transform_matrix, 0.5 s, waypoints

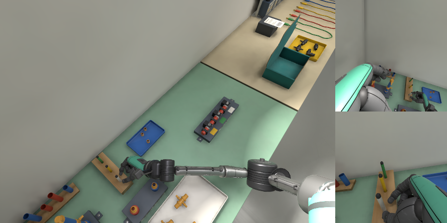R 641 -178 61, 46 55 -70, 77 -64 0, 8, tips 15 30 125, 15 63 125, 6 44 75, -10 40 66, -22 39 60. L 544 109 498, -6 -73 -68, -97 -12 22, 96, tips 15 12 123, 21 -106 124, 4 -106 125, -13 -107 122, -28 -104 102. Base. Camera 367 -41 832, 23 -52 -82, -93 -36 -4
right matrix: 0.452 0.767 0.455 0.641 0.539 -0.642 0.545 -0.178 0.711 -0.001 -0.704 0.061; gripper: 0.008; thumb: 0.015 0.030 0.125; index: 0.015 0.063 0.125; middle: 0.006 0.044 0.075; ring: -0.010 0.040 0.066; little: -0.022 0.039 0.060
left matrix: 0.244 -0.968 -0.060 0.544 -0.670 -0.123 -0.732 0.109 0.701 0.218 -0.678 0.498; gripper: 0.096; thumb: 0.015 0.012 0.123; index: 0.021 -0.106 0.124; middle: 0.004 -0.106 0.125; ring: -0.013 -0.107 0.122; little: -0.028 -0.104 0.102
base: 0.000 0.000 0.000

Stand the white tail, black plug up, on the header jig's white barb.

right matrix: 0.452 0.766 0.457 0.650 0.539 -0.643 0.544 -0.167 0.710 0.000 -0.704 0.057; thumb: 0.015 0.031 0.125; index: 0.016 0.064 0.126; middle: 0.006 0.043 0.075; ring: -0.010 0.040 0.067; little: -0.021 0.039 0.060
left matrix: 0.243 -0.968 -0.060 0.544 -0.670 -0.123 -0.732 0.108 0.702 0.218 -0.678 0.498
